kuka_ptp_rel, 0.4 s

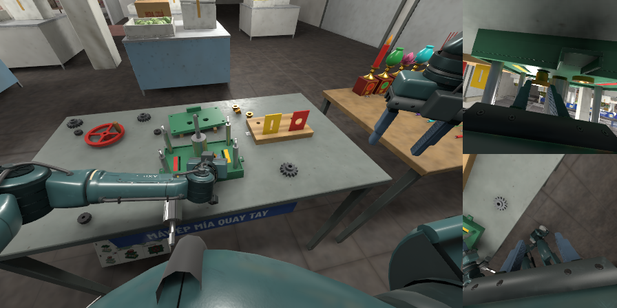R joints 134 88 -106 124 -71 113 -103, 299 -379 1077, -1 0 -100, -62 -79 1, 60. L joints 72 16 -104 102 3 -72 97, 533 -37 871, 86 -21 -46, 24 97 1, 34. Torso joints 371. Base. Head -12 45. Camera 109 -16 1302, 70 -14 -70, -20 -98 0

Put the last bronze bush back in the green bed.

L: PTP_REL {A1 -0.95, A2 -0.15, A3 -0.44, A4 -0.67, A5 -1.60, A6 0.24, A7 0.65}
L: GRIP(24.5)
